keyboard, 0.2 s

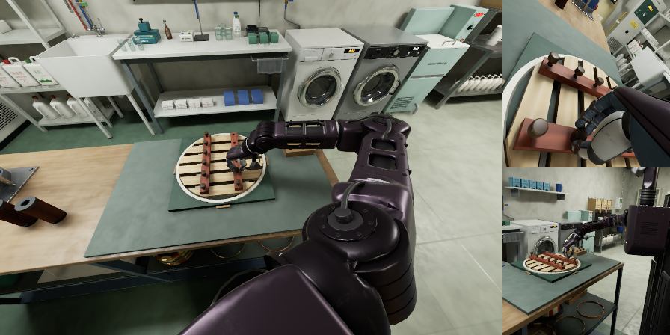R -53 482 375, 0 100 0, -94 0 34, 14, tips 12 25 104, 20 52 106, 5 51 105, -8 36 47, -18 35 43. Base. Head -38 52. Camera 570, 0 78 62, 100 0 0

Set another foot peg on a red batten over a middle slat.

> r9 w1 z14 thumb 0 -5 0 index 1 8 -1 middle 0 6 0 ring 0 -1 2 little 0 0 2
